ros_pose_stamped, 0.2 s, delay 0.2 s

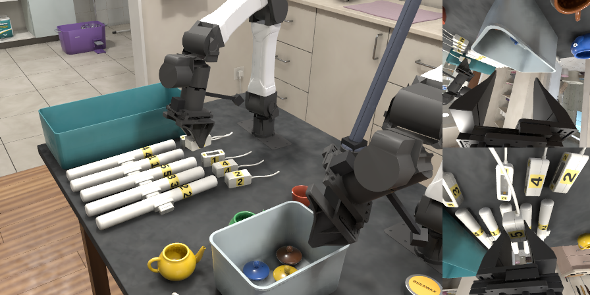R 324 -206 87, 25 3 -97, -15 99 0, 29. L 348 276 166, 41 -63 -66, 79 60 -8, 75. Camera 771 695 629, -43 -76 -49, -87 49 0
right_pose: {position: {x: 0.3243, y: -0.2062, z: 0.0874}, orientation: {x: -0.073, y: 0.989, z: 0.007, w: 0.127}}
right_gripper: {position: 0.0290}
left_pose: {position: {x: 0.3485, y: 0.2758, z: 0.1661}, orientation: {x: 0.390, y: 0.822, z: -0.216, w: 0.354}}
left_gripper: {position: 0.0750}

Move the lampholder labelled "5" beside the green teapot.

right_pose: {position: {x: 0.3320, y: -0.1174, z: 0.0899}, orientation: {x: -0.118, y: 0.985, z: 0.011, w: 0.126}}
right_gripper: {position: 0.0190}
left_pose: {position: {x: 0.3569, y: 0.2038, z: 0.1607}, orientation: {x: 0.460, y: 0.812, z: -0.220, w: 0.284}}
